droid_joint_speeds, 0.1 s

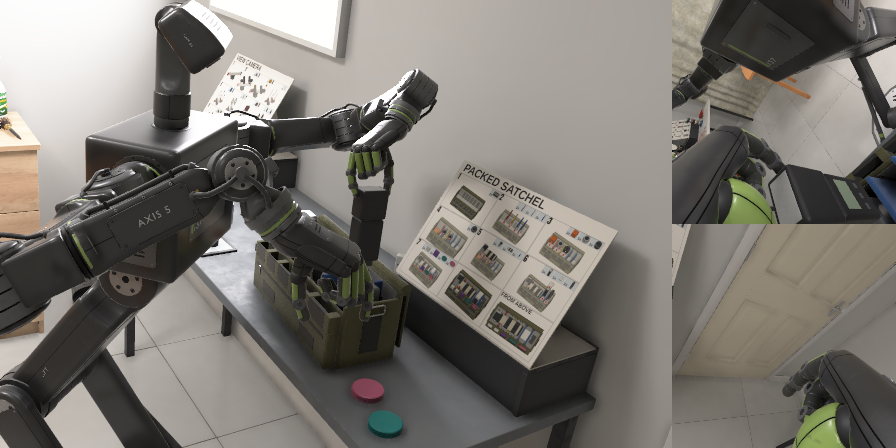R joints 112 87 -80 121 87 -74 27, 420 -344 366, 17 2 -98, 97 17 17, 41, tips 15 8 124, 15 85 126, 6 44 74, -10 41 66, -22 39 59. L joints 89 51 -57 102 134 -97 -78, 371 164 362, 20 -26 -94, 74 67 -2, 36, tips 16 -11 124, 16 -80 126, 6 -45 63, -10 -43 56, -22 -42 51. Torso joints 428. Base. Camera 556 -1128 814, -17 91 -38, 97 23 12

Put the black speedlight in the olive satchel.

[0.00, 0.04, 0.00, 0.00, 0.02, 0.01, -0.04, 0.57, 0.000, 0.000, 0.000, 0.000, 0.000, 0.000, 0.000, 0.000, 0.000, 0.000, 0.000, 0.000, 0.000, 0.000, 0.000, 0.02, -0.02, 0.00, 0.02, 0.00, 0.02, 0.04, 0.78, 0.000, 0.000, 0.000, 0.000, 0.000, 0.000, 0.000, 0.000, 0.000, 0.000, 0.000, 0.000, 0.000, 0.000, 0.000, 0.000, -0.034, 0.104, -0.01]
